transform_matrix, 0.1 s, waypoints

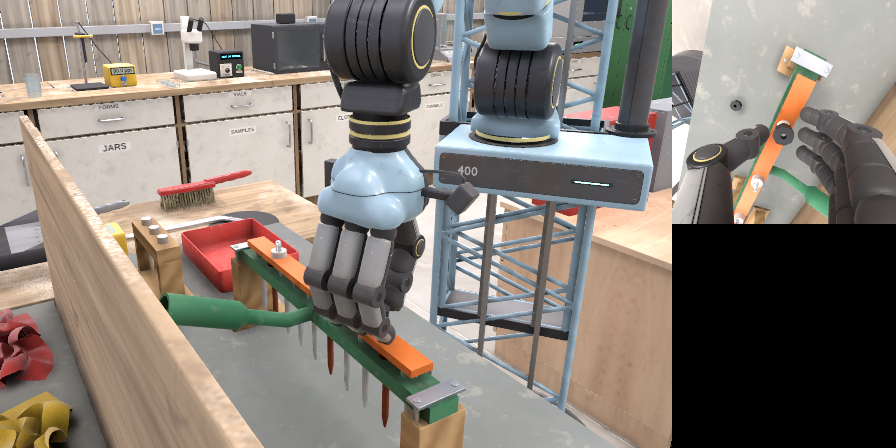R 666 -49 180, 1 0 -100, 97 -24 0, 38, tips 0 -32 176, 30 29 178, 0 29 178, -30 30 178. Camera 1210 144 495, -85 -38 -36, -40 92 -1
matrix: 0.238 0.971 0.005 0.666 0.971 -0.238 0.002 -0.049 0.003 0.004 -1.000 0.180; gripper: 0.038; thumb: 0.000 -0.032 0.176; index: 0.030 0.029 0.178; middle: 0.000 0.029 0.178; ring: -0.030 0.030 0.178

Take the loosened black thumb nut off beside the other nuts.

matrix: 0.750 0.662 0.005 0.666 0.662 -0.750 -0.001 -0.049 0.004 0.004 -1.000 0.181; thumb: 0.000 -0.031 0.176; ring: -0.030 0.029 0.179
